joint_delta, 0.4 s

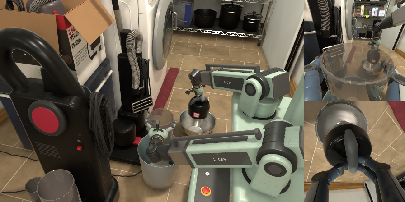R joints 48 64 70 -28 -58 23, 300 -588 316, -19 -38 -91, 57 -80 21, 17, tips 0 -21 144, 12 13 146, -12 12 146. L joints -13 58 55 92 -68 -30, 473 -157 458, 12 -98 -17, -99 -12 0, 120, tips 0 73 145, 12 -64 147, -12 -64 147. Torso joints 241. Camera 289 728 1313, 20 -76 -63, -97 -25 0

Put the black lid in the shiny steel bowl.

R501495502499505502485t500533482i500473486m500475487 L500495503502500495485t500464506i500538501m500539501 T458
